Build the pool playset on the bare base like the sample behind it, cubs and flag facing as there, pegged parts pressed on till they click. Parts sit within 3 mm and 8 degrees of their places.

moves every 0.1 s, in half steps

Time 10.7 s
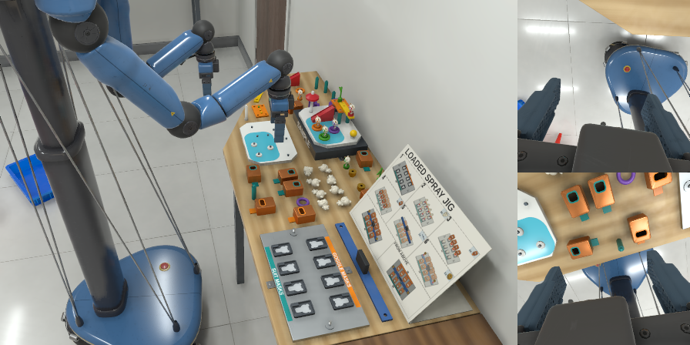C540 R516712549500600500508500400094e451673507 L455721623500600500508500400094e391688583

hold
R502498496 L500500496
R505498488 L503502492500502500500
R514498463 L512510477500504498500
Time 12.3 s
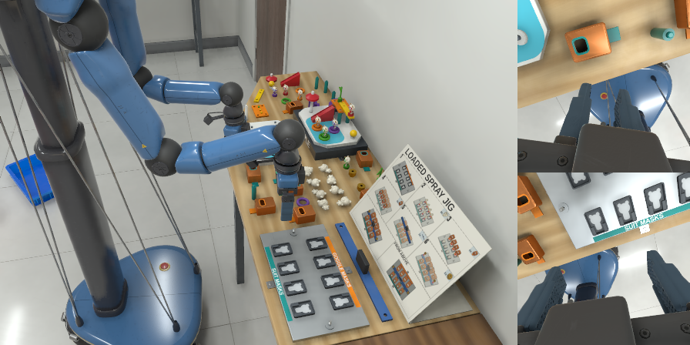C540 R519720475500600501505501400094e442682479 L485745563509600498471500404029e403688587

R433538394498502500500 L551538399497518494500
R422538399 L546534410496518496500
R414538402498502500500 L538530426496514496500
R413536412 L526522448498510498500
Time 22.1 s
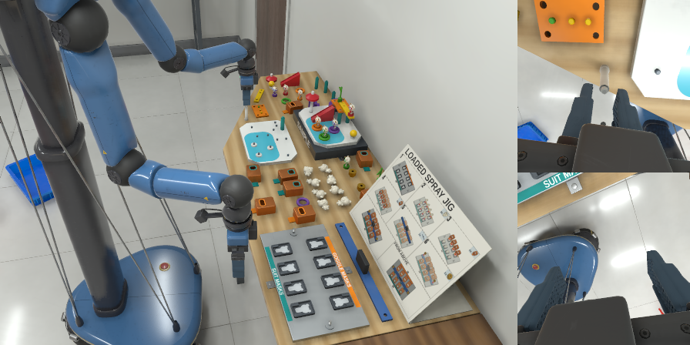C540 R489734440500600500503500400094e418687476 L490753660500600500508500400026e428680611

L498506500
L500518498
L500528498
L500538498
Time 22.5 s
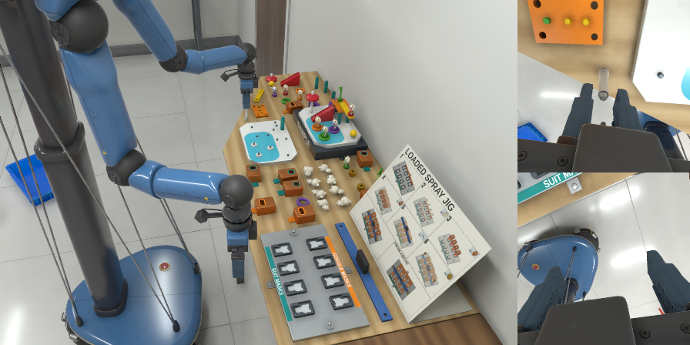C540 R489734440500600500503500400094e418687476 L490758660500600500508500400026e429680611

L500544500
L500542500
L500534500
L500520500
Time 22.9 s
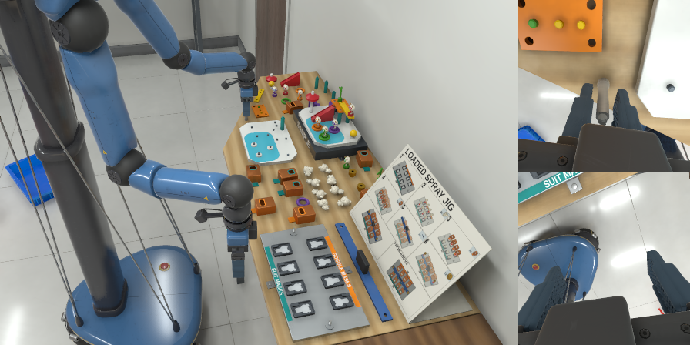C540 R489734440500600500503500400094e418687476 L490767660499600500508500400026e432678613

L500508500
hold
hold
L500500500500498500474
hold
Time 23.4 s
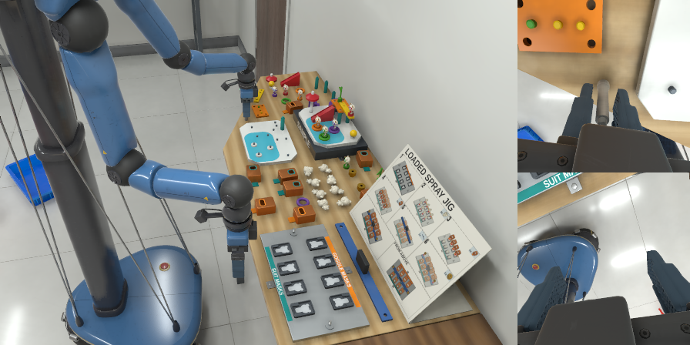C540 R489734440500600500503500400094e418687476 L490767660500600500508500400026e432678614

hold
hold
hold
hold
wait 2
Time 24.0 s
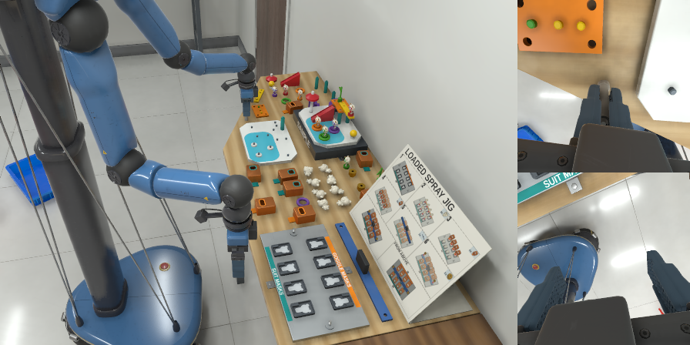C540 R489734440500600500503500400094e418687476 L490767660500600500509500400012e432678614

L500492500
L500484498
L503472488
L507462473
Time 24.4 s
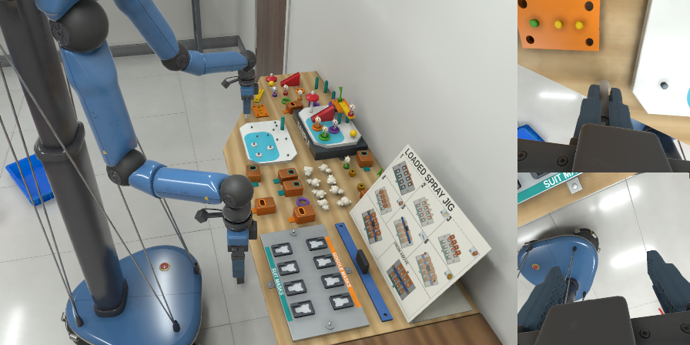C540 R489734440500600500503500400094e418687476 L491763658500600500509500400012e431679612

L513466451
L519478436
L519492434
L518502442
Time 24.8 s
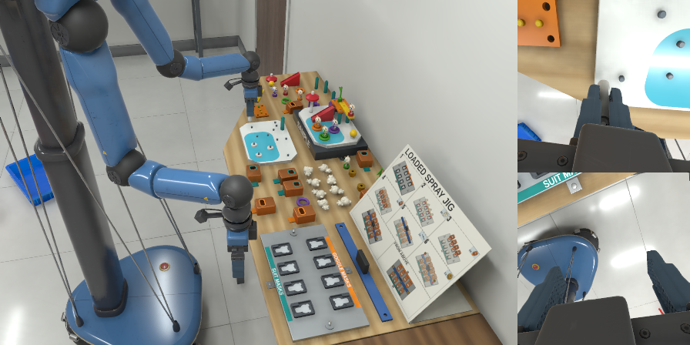C540 R489734440500600500503500400094e418687476 L494759644499600500509500400012e428682605

L512506461
L506506481
L501502492
hold
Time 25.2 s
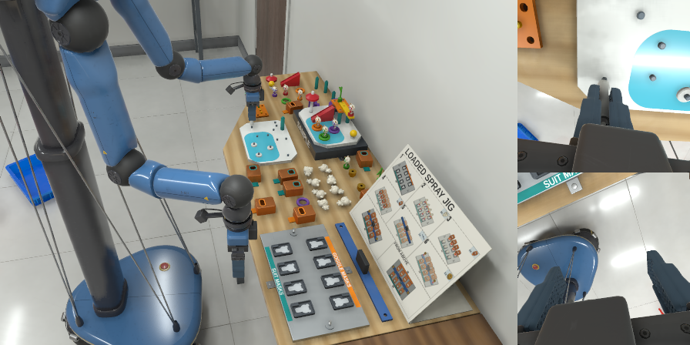C540 R489734440500600500503500400094e418687476 L496760640500600500509500400012e428682603

L500500500
hold
L500500500
L500504500
L498508500
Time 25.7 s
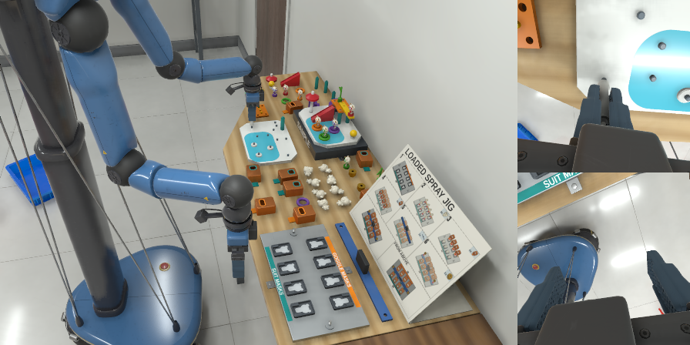C540 R489734440500600500503500400094e418687476 L496761640500600500509500400012e428682603

L498510500
L500512500
L500512500
L500512500
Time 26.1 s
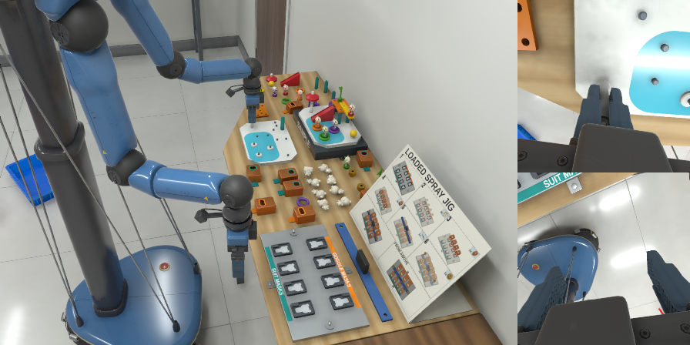C540 R489734440500600500503500400094e418687476 L496763640500600500509500400012e428682604

L498516500
L500514500
hold
hold
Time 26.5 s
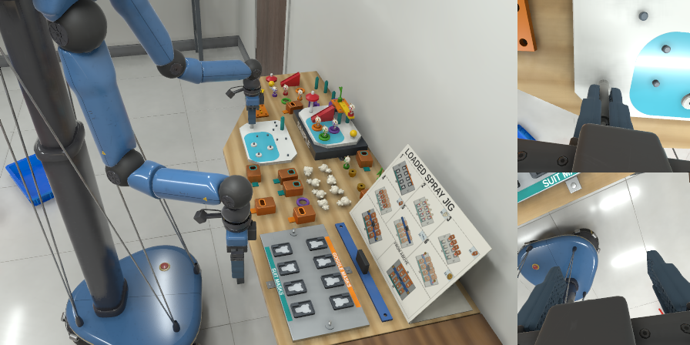C540 R488734440500600500503500400094e418687476 L496764640500600500509500400012e429682604

L500506500
L498500500
hold
hold
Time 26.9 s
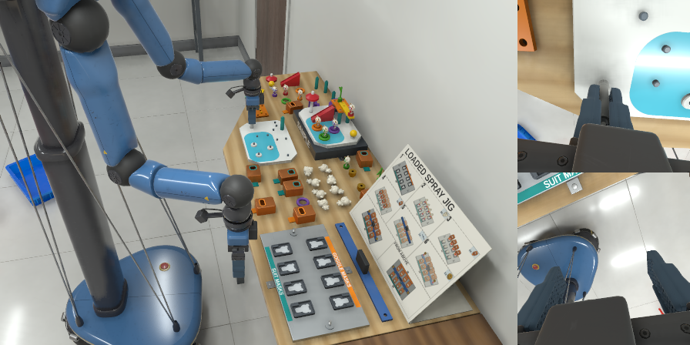C540 R489734440500600500503500400094e418688476 L496764640499600500509500400012e428682604

L500498500
hold
L500498500500502500510
hold
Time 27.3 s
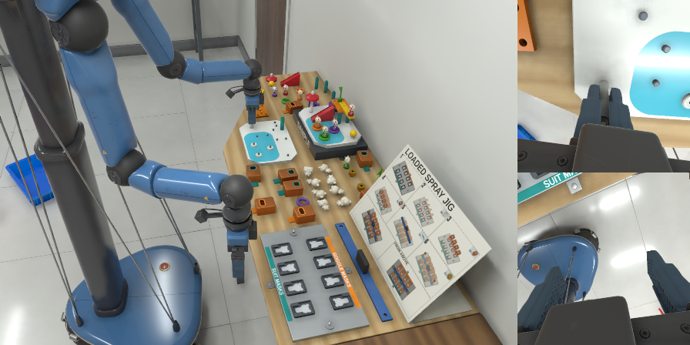C540 R489734440500600500503500400094e418687476 L496764640500600500508500400012e428682604

hold
hold
hold
hold
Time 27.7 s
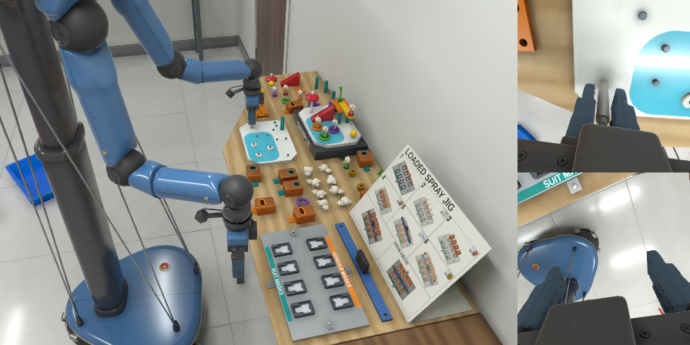C540 R489734440500600500503500400094e418687476 L495764640500600500508500400022e428682604

R500492500 L500494500
R500482500 L500482500
R500464500 L502456500
R498454500 L504432502
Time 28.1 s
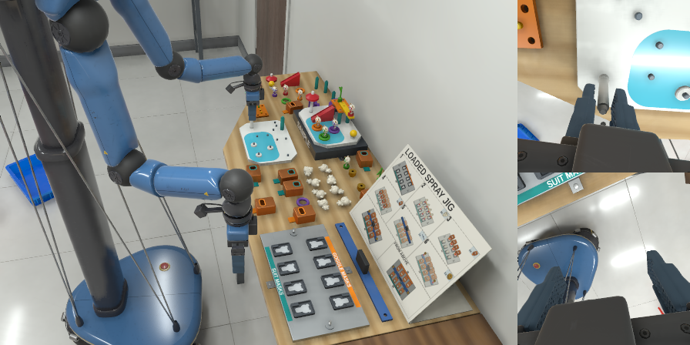C540 R489728440500600500503500400094e418687475 L496757640500600500508500400022e427682603

R498462500 L510416503
R498478500 L519410506
R500490500 L533406512
L539410514
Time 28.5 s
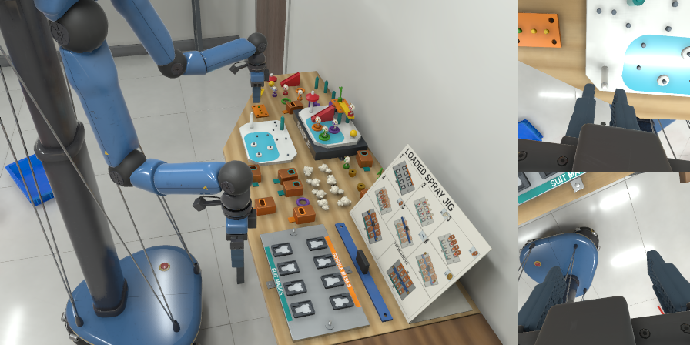C540 R488724440500600500503500400094e420687475 L501737642500600500508500400022e430681604

L539414512
L531424509
L519448508
L508474505
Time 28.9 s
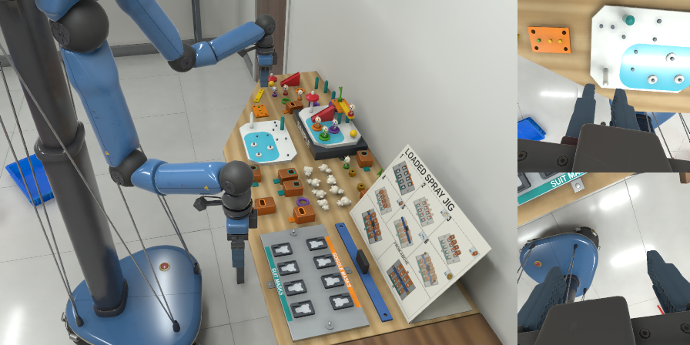C540 R489724440500600500503500400094e420687475 L507723644500600500508500400022e437678607

L502490500
hold
L500500500
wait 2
R500506500e502506500 L498508500e498508500
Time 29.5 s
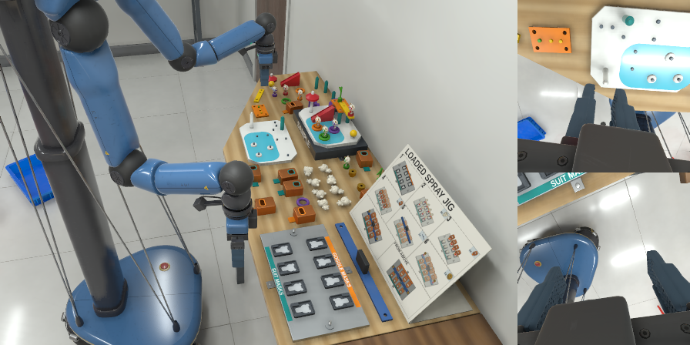C540 R489724440500600500503500400094e420687475 L507722644500600500508500400022e438677608

R500518500e502518500 L498518500e498520500
R500530500e502532500 L500530500e500532500
R500542500e500540500 L500542500e500540500
R500552500e498542502 L500552500e498544500
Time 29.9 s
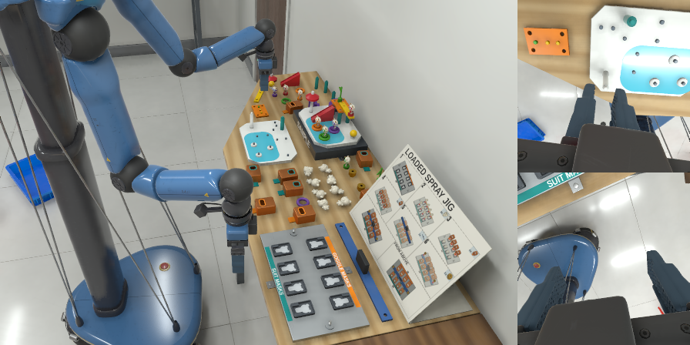C540 R489731440500600500503500400094e420693475 L507729644500600500508500400022e437684608

R500550500e498542500 L500550500e498542500
R498542500e500540500 L500542500e498542500
R498538500e500540500 L500538500e500540500
R498538500e500540500 L500538500e500540500
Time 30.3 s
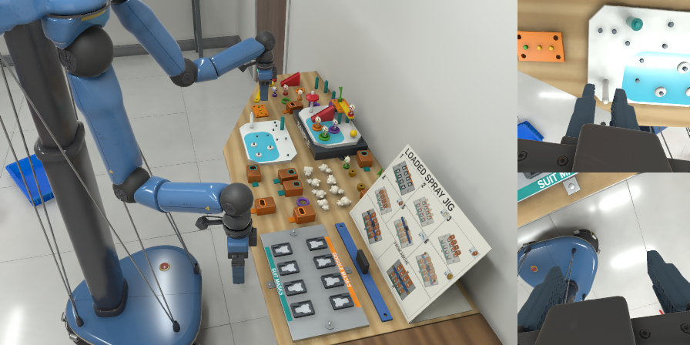C540 R489741440500600500503500400094e419703475 L507739644500600500508500400022e437693608

R500540500e502540500 L500538500e500540500
R500540500e502540500 L500538500e498540500
R500538500e502540500 L500538500e498540500
R500538500e500540500 L500540500e498540500
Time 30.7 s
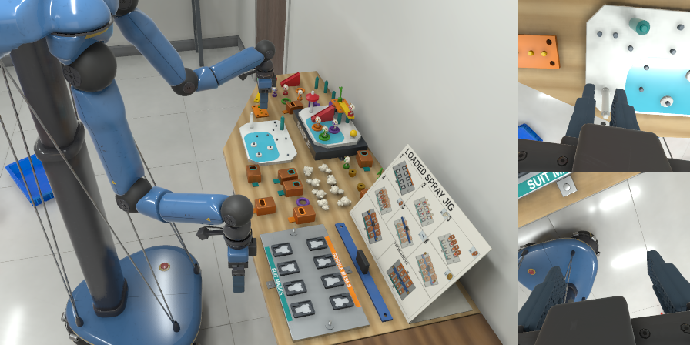C540 R489750440500600500503500400094e419712475 L507748644500600500508500400022e437702608

R500538500e502540500 L500538500e498540500
R500540500e500540500 L500538500e498540500
R500538500e500540500 L500538500e498540500
R498530500e502540498 L500532500e500540500
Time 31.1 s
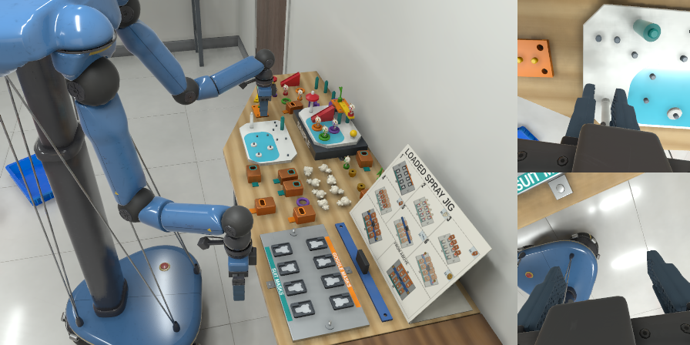C540 R489758440500600500503500400094e419720475 L507756644500600500508500400022e437711608

R500518500e504532498 L500518500e500532500
R500506500 L500506500
hold
hold
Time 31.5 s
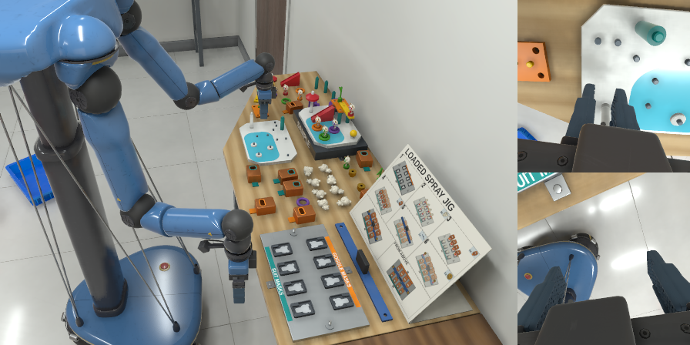C540 R489761440500600500503500400094e420725475 L507759644500600500508500400022e438715608

hold
R500502500
hold
L501500494
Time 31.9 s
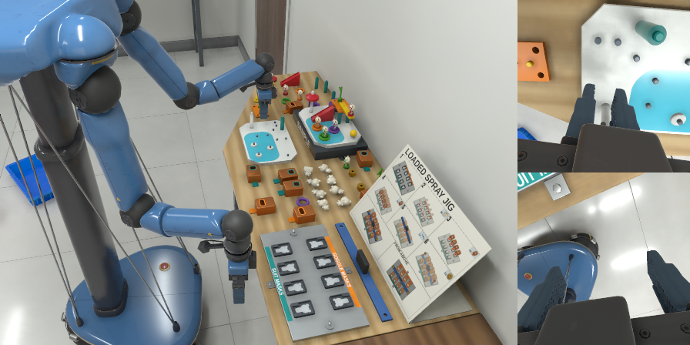C540 R489762440500600500503500400094e420724475 L507759644500600500508500400022e438715608

L504498480500504498500
L511498457500512498500
L519498432500520498500
L528500406498526496500
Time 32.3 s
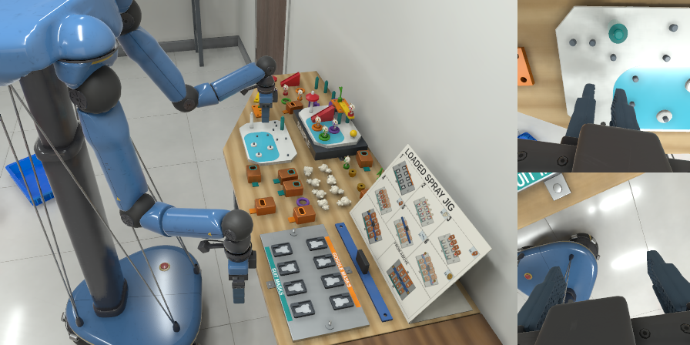C540 R489762440500600500503500400094e420724475 L510759635501600500499500400022e437716604

L532500391498530496536
L533500383498532496500
L535500383498532496500
L535498383499532494500
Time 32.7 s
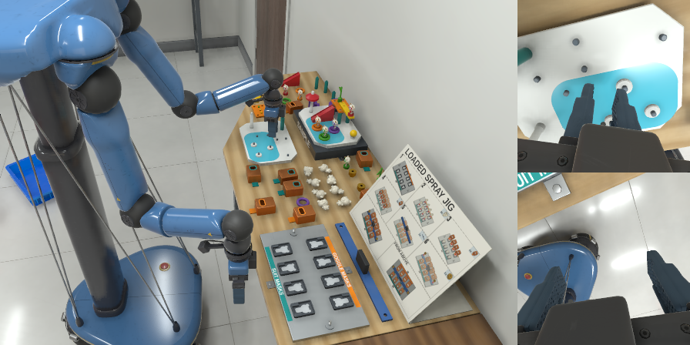C540 R489762440500600500503500400094e420724475 L517759610504600499476500403031e438716595

L535498383499532494500
L533500381498532496500
L533500381496532496500
L535498381496532496500
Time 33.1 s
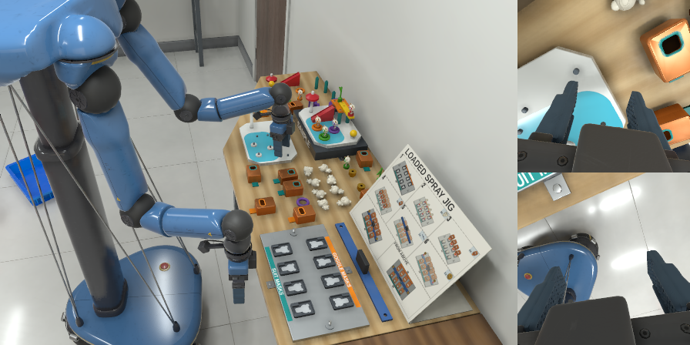C540 R489762440500600500503500400094e420724475 L525759584507600497452501412058e442715587

L533498381496534496500
L533498381496534496500
L535500383496532498500
L533500383496530498500
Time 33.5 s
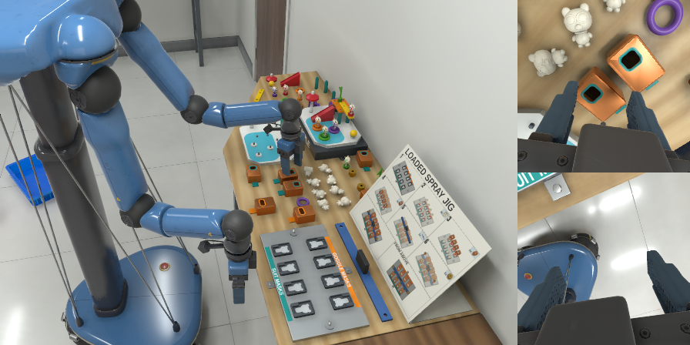C540 R489762440500600500503500400094e420724475 L532759557508599493432500427058e450709577

L530502391496530496500
L526508408496526498500
L519512432496518498500
L510510461496510498500
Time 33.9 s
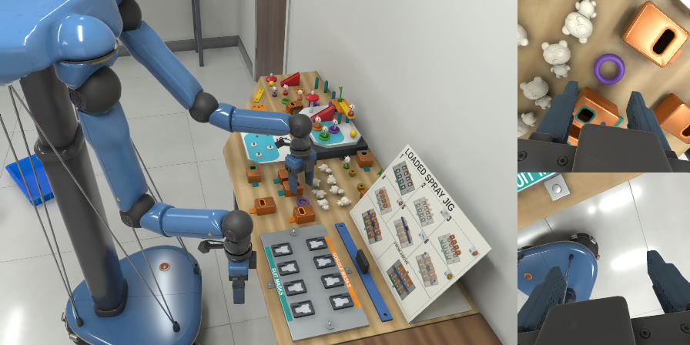C540 R489762440500600500503500400094e420724475 L538761538508599490420500440058e458702568

L504506484498506498500
L502500496
hold
hold
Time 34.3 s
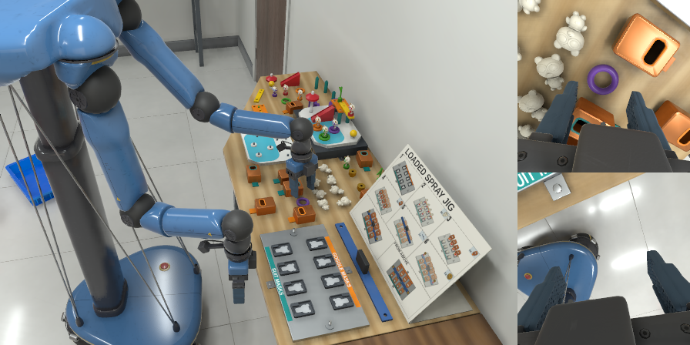C540 R489762440500600500503500400094e420724475 L539762534509599488417500443058e458701567

L502504502
L502512500
L502524498
L504536496
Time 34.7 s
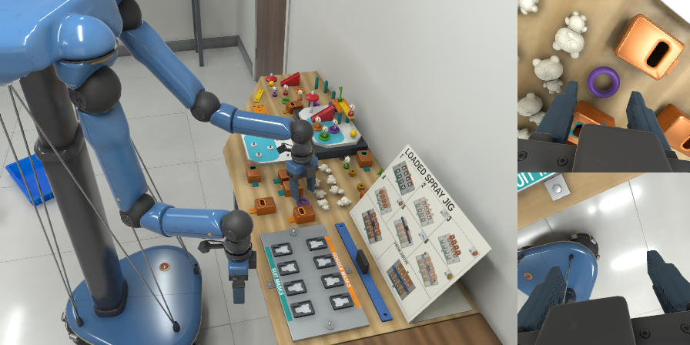C540 R489762440500600500503500400094e420724475 L539765534509599488418500443058e459700567

L504542496
L502540496
L502526496
L500514498
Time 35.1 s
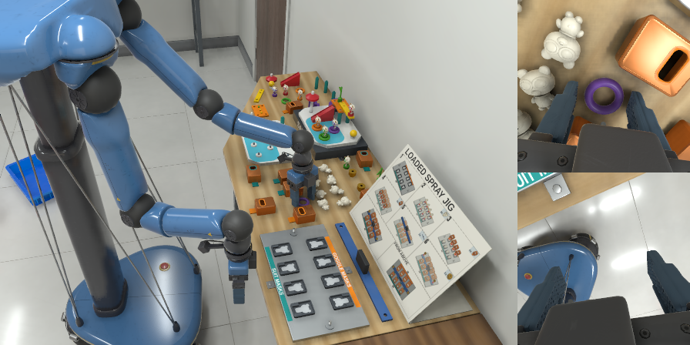C540 R489762440500600500503500400094e420724475 L540773533508599488418500443058e461697566

hold
hold
L500500500500500500481
L500500500
hold
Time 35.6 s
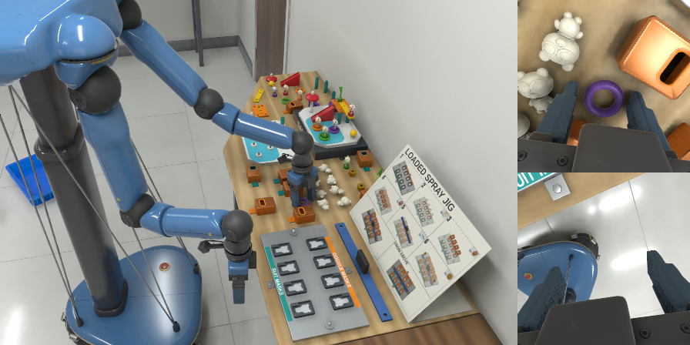C540 R489762440500600500503500400094e420724475 L540773533509599488418500443058e462697566

hold
hold
hold
hold
L500500500500500500493
L500500500500500500504
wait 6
L500492500
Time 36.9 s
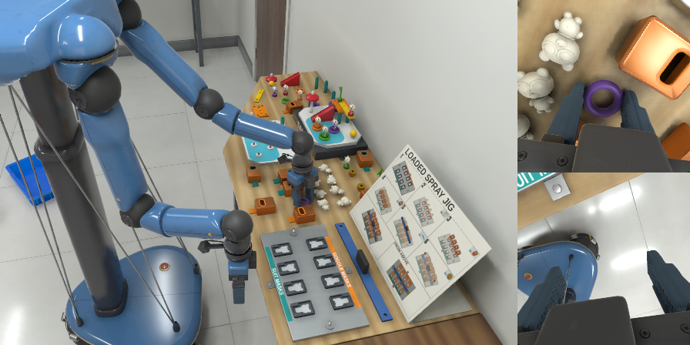C540 R489762440500600500503500400094e420724475 L540773533508599488418500443044e462697566

L500482502
L497462510500498500500
L492442521
L481430548500496502500
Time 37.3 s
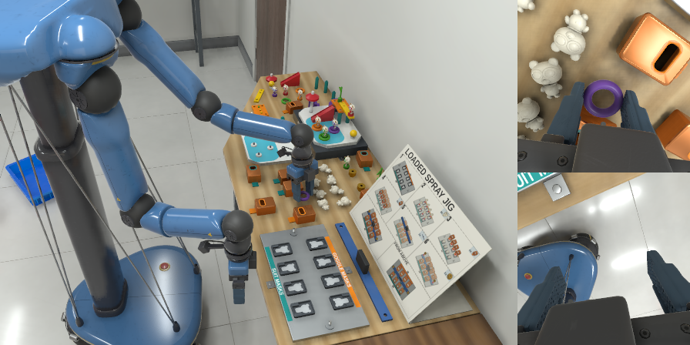C540 R489762440500600500503500400094e420724475 L539765535509599488418501443044e459701568

L472430575500492502500
L464450597500490500500
L460470610500488500500
L457488618500488502500
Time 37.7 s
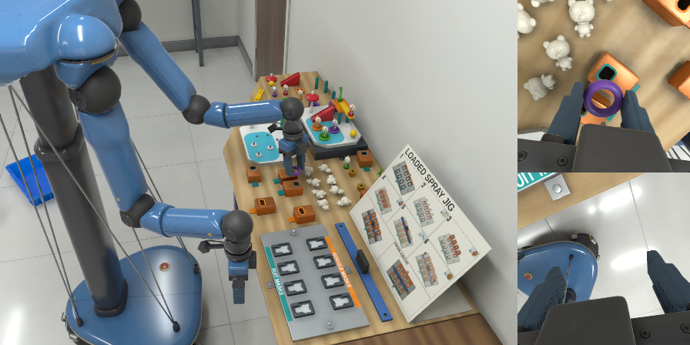C540 R489762440500600500503500400094e420724475 L532754555510599489423500437044e449710578

L457498620500488502500
L457502618502488502500
L457504618502488500500
L457516618500488500500
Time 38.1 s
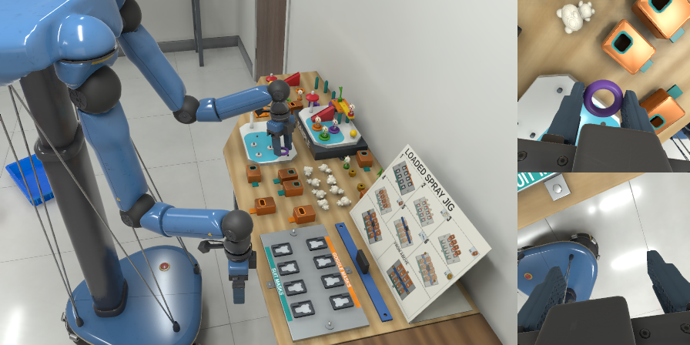C540 R489762440500600500503500400094e420724475 L523754581510599490429500430044e439716588

L458530614500488500500
L464544597502490500500
L472554575502492500500
L483542548
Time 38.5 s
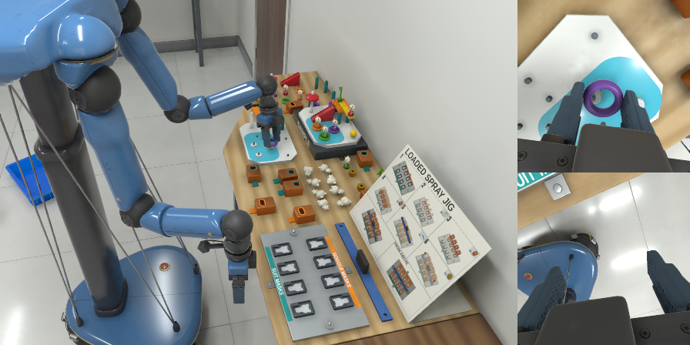C540 R489762440500600500503500400094e420724475 L514763603511599490434500425044e431720594

L493524523502498500500
L497510508
hold
hold
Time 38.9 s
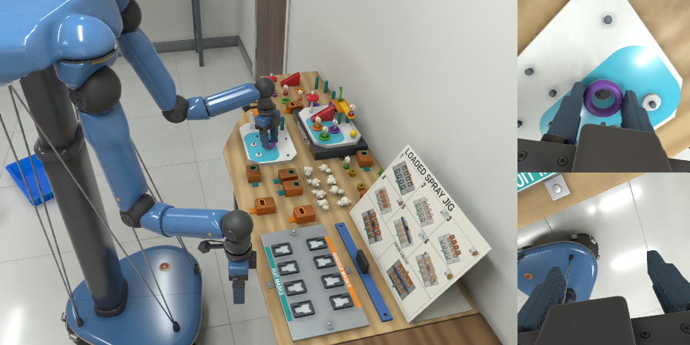C540 R489762440500600500503500400094e420724475 L513766606511599491435500424044e430720594

hold
L502504500
L502508500
L500512500
L500512500
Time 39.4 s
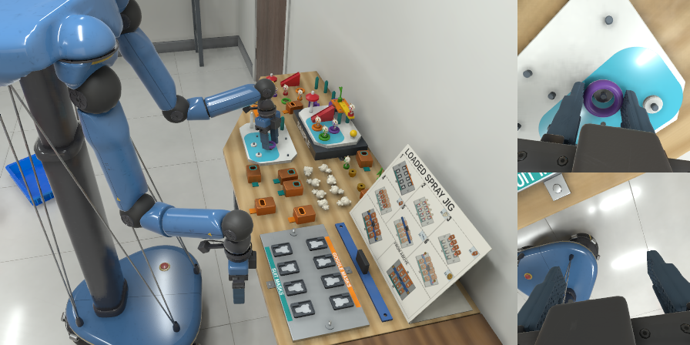C540 R489762440500600500503500400094e420724475 L514768606511599491435500424044e430720594

L500510500
L500508500
L498506500
hold
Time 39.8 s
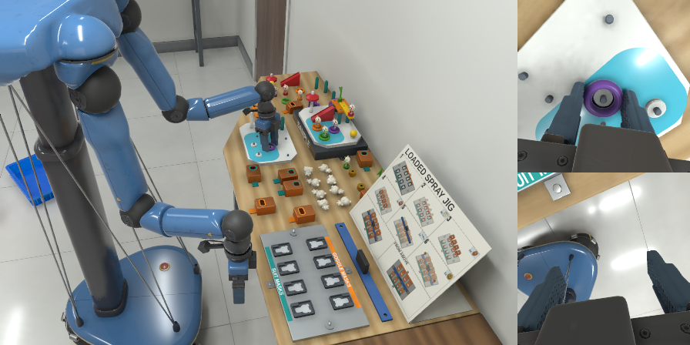C540 R489762440500600500503500400094e420724475 L514770606511599491435500424044e429720594

hold
L500502500500500500511
hold
hold
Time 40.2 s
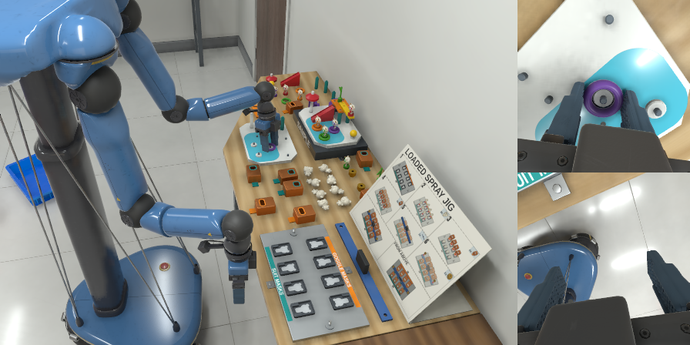C540 R489762440500600500503500400094e420724475 L514770606511599491435501424044e429720594

hold
hold
L500498500
hold
hold
